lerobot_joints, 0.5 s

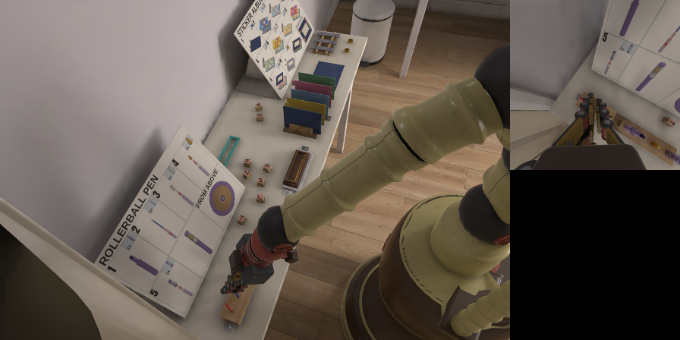R joints -45 2 22 111 3 17 -4, 451 423 138, 33 34 -88, 72 -69 0, 2. Torso joints 63. Camera 180 545 997, 39 -40 -83, -82 -56 -11
{"j1.pos": -44.7, "j2.pos": 2.3, "j3.pos": 21.6, "j4.pos": 110.8, "j5.pos": 3.0, "j6.pos": 16.7, "j7.pos": -4.3, "grip.pos": 1, "t1.pos": 63.2}

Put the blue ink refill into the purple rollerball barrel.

{"j1.pos": -44.7, "j2.pos": 0.3, "j3.pos": 19.5, "j4.pos": 110.2, "j5.pos": 1.9, "j6.pos": 21.4, "j7.pos": -3.2, "grip.pos": 0, "t1.pos": 63.3}
